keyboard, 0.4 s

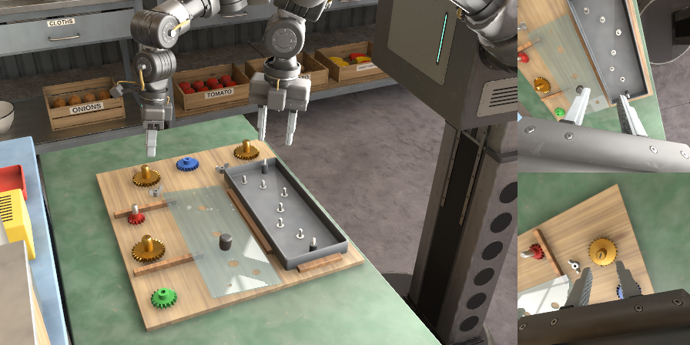R -263 690 1143, -14 98 -11, -23 7 97, 38. L 34 548 952, -7 100 -3, 98 6 -20, 45. Base. Camera 791, 0 56 83, 100 0 0

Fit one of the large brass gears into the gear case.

R> a12 f10 s8 i3 q8 L> a56 f42 s59 i2 q33 j4 x7
